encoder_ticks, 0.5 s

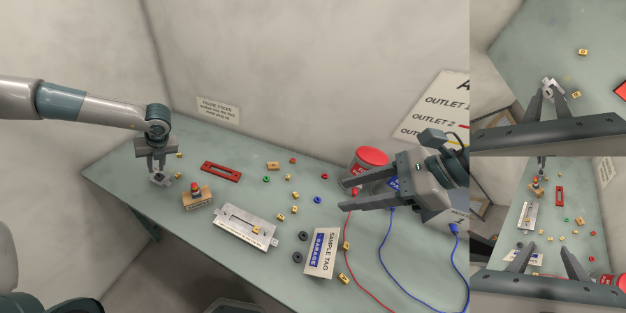R joints 43 67 -24 140 -82 82 -4, 431 -235 1051, 20 53 -82, 93 -36 0, 69. L joints 108 50 -124 118 -103 85 102, 548 378 926, 9 37 -93, 57 -78 -26, 26. Torso joints 707. Base. Head 8 44. Camera 136 11 1436, 71 10 -70, 14 -99 0
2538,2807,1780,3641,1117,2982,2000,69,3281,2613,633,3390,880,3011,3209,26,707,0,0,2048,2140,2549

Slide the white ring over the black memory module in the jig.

2538,2807,1780,3640,1117,2982,1999,69,3272,2648,631,3463,766,2989,3291,0,707,0,0,2048,2142,2549
